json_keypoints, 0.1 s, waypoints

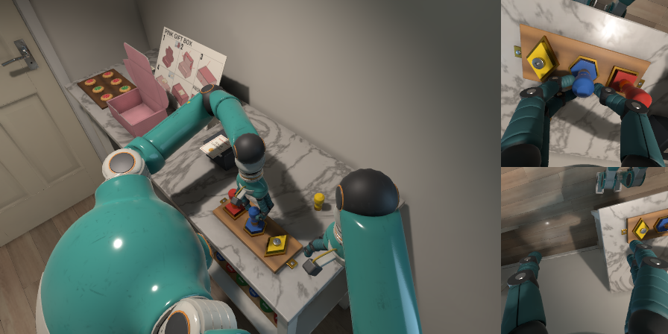R 330 -298 1141, 0 0 -100, 0 100 0, 126, tips 0 -75 146, 12 74 147, -12 74 147. L 346 31 962, 0 -1 -100, -38 92 0, 22, tips 0 20 145, 12 -22 147, -12 -17 146. Base. Camera 89 -449 1702, 33 61 -72, 85 -52 -6
{"right": {"points": [330.3, -298.3, 1261.1, 330.3, -371.4, 1141.1, 330.3, -225.3, 1141.1], "thumb": [0.0, -74.9, 145.6], "index": [11.5, 73.7, 146.7], "middle": [-11.5, 73.7, 146.7]}, "left": {"points": [346.1, 31.8, 1081.7, 337.6, 50.7, 961.6, 353.8, 11.6, 961.8], "thumb": [0.0, 20.0, 145.0], "index": [11.5, -21.6, 146.8], "middle": [-11.5, -17.2, 145.7]}, "base": [0.0, 0.0, 0.000]}

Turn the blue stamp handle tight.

{"right": {"points": [330.1, -299.0, 1261.2, 330.1, -372.1, 1141.2, 330.1, -226.0, 1141.2], "index": [11.5, 73.6, 146.8], "middle": [-11.5, 73.6, 146.8]}, "left": {"points": [346.1, 31.8, 1081.4, 337.5, 51.0, 961.3, 353.5, 11.5, 961.4], "thumb": [0.0, 20.4, 144.6], "index": [11.5, -22.5, 146.6], "middle": [-11.5, -18.9, 145.5]}, "base": [-0.1, -0.1, 0.000]}
